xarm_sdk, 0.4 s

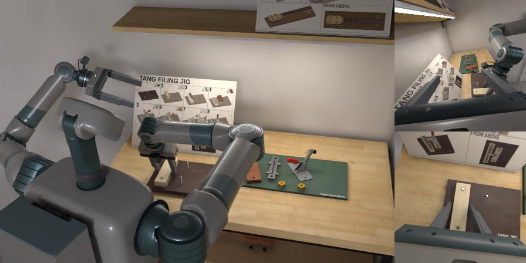R 553 176 40, 35 10 -93, 28 -96 0, 54. L 609 326 304, 42 -84 -34, -90 -42 -8, 128. Base. Camera -518 -695 1114, 69 47 -55, 53 -85 -6
right.set_servo_cartesian([553.2, 176.1, 39.9, 179.9, -21.4, 16.4])
right.set_gripper_position(359)
left.set_servo_cartesian([609.1, 326.0, 303.6, -167.0, -69.7, -77.0])
left.set_gripper_position(850)
base.move(0.0, 0.0, 0.0)

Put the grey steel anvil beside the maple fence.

right.set_servo_cartesian([552.5, 176.3, 51.2, 179.9, -21.4, 16.6])
left.set_servo_cartesian([609.1, 326.1, 303.7, -166.8, -69.7, -77.2])
base.move(0.0, -0.2, 0.0)
